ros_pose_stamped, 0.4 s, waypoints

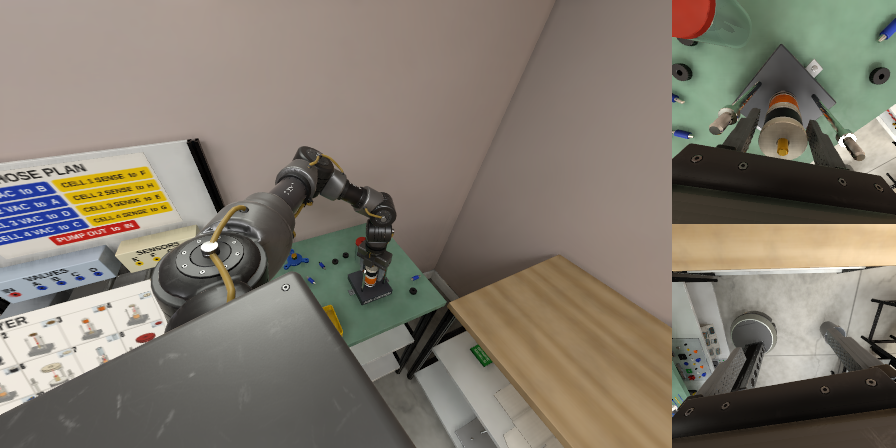R 421 -472 1320, 0 0 -100, 0 -100 0, 110. L 493 425 953, 0 0 -100, 31 -95 0, 63. Head 56 41. Camera 97 70 1634, 42 63 -65, 83 -56 0
right_pose: {position: {x: 0.4213, y: -0.4723, z: 1.3198}, orientation: {x: -1.000, y: 0.000, z: 0.000, w: 0.000}}
right_gripper: {position: 0.1100}
left_pose: {position: {x: 0.4932, y: 0.4250, z: 0.9535}, orientation: {x: -0.988, y: -0.158, z: 0.002, w: 0.000}}
left_gripper: {position: 0.0630}
head: {pan: 0.979, tilt: 0.713}

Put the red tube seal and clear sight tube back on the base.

right_pose: {position: {x: 0.4215, y: -0.4720, z: 1.3198}, orientation: {x: -1.000, y: 0.001, z: 0.000, w: 0.000}}
left_pose: {position: {x: 0.4991, y: 0.4368, z: 1.0484}, orientation: {x: -0.987, y: -0.158, z: 0.002, w: 0.000}}
